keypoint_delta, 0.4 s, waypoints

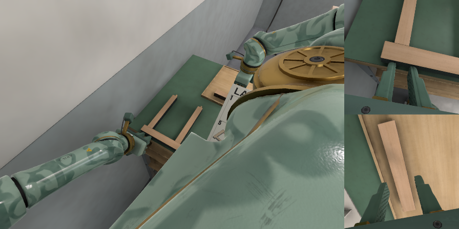R 279 526 494, 1 100 1, 56 -1 83, 41. L -105 588 312, 34 75 56, 85 0 -52, 20. Base. Head -52 54. Camera 604, 0 81 58, 100 0 0

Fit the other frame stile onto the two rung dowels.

R500508500499499499499500499 L502500497533501480465501522 B500500500
